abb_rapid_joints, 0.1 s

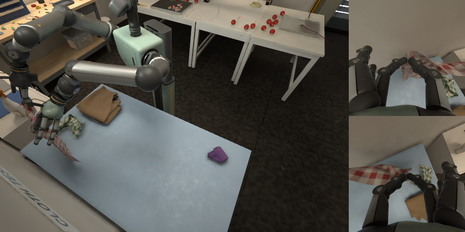R joints 131 -5 -120 54 -73 27 -120, 716 -7 1236, 47 -2 -88, -2 -100 1, 0, tips 0 -11 145, 23 80 144, 0 6 148, -23 80 144. L joints 131 43 -113 104 -58 -19 -123, 720 219 1235, 83 -2 -55, -3 -100 -1, 1, tips 0 12 145, 23 -80 144, 0 -6 148, -23 -80 144. Torso joints 727. Base. Camera 551 879 1824, -41 -44 -80, -74 68 0
T_ROB_R: MoveAbsJ [130.6,-4.6,-119.5,53.8,-72.8,27.4,-120.1], vmax, fine, tool0;
T_ROB_R: g_MoveTo 0.0;
T_ROB_R: Set_thumb [0.0,-10.8,145.4];
T_ROB_R: Set_index [23.0,80.0,144.2];
T_ROB_R: Set_middle [0.0,6.2,148.1];
T_ROB_R: Set_ring [-23.0,79.9,144.4];
T_ROB_L: MoveAbsJ [130.6,42.7,-113.2,103.9,-58.2,-18.7,-123.4], vmax, fine, tool0;
T_ROB_L: g_MoveTo 0.5;
T_ROB_L: Set_thumb [0.0,12.0,145.5];
T_ROB_L: Set_index [23.0,-79.7,143.8];
T_ROB_L: Set_middle [0.0,-6.3,147.7];
T_ROB_L: Set_ring [-23.0,-79.7,144.0];
Set_torso [727.1];
Set_base [0.0,0.0,0.0];

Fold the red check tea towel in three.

T_ROB_R: MoveAbsJ [131.0,-4.9,-121.7,50.2,-72.7,29.8,-123.8], vmax, fine, tool0;
T_ROB_R: g_MoveTo 0.4;
T_ROB_R: Set_thumb [0.0,-3.2,142.3];
T_ROB_R: Set_index [23.0,79.5,143.8];
T_ROB_R: Set_middle [0.0,-6.6,142.3];
T_ROB_R: Set_ring [-23.0,80.0,144.3];
T_ROB_L: MoveAbsJ [130.7,39.7,-112.5,101.7,-58.8,-19.4,-121.3], vmax, fine, tool0;
T_ROB_L: g_MoveTo 0.0;
T_ROB_L: Set_thumb [0.0,3.8,142.3];
T_ROB_L: Set_index [23.0,-79.4,143.9];
T_ROB_L: Set_middle [0.0,6.0,142.3];
T_ROB_L: Set_ring [-23.0,-79.8,143.9];
Set_base [-0.1,0.2,0.0];
